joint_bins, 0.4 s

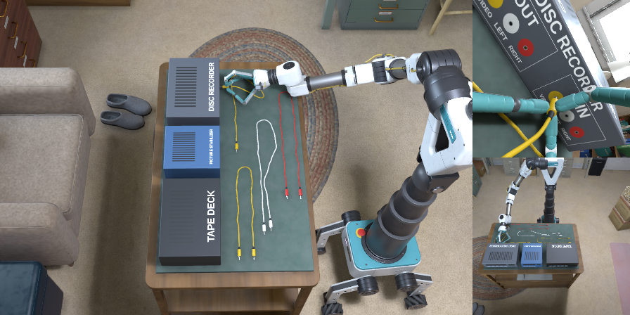R joints -2 40 -6 72 -31 2 132, 658 -556 45, 94 -8 -33, 9 -87 48, 8, tips 0 -9 165, 11 6 165, -8 5 166. Torso joints 435. Base. Camera 778 775 1785, -7 -50 -86, -99 11 2

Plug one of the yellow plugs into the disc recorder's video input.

129 128 127 127 128 128 127 0 128 128 128 128 127 127 128 127 128 128 128 128 128
